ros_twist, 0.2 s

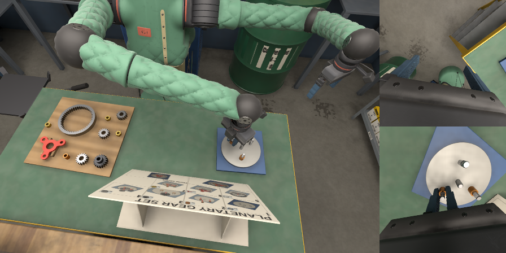R 686 362 41, 0 0 -100, 76 64 0, 16. L 494 704 129, 0 0 -100, 50 -87 0, 110. Camera 1044 203 746, -50 -1 -86, -4 100 2

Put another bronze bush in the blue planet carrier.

right_twist: {linear: {x: 0.000, y: 0.000, z: -0.010}, angular: {x: 0.00, y: 0.00, z: 0.00}}
right_gripper: {position: 0.000}
left_twist: {linear: {x: 0.000, y: 0.000, z: 0.000}, angular: {x: 0.00, y: 0.00, z: 0.00}}
left_gripper: {position: 0.110}
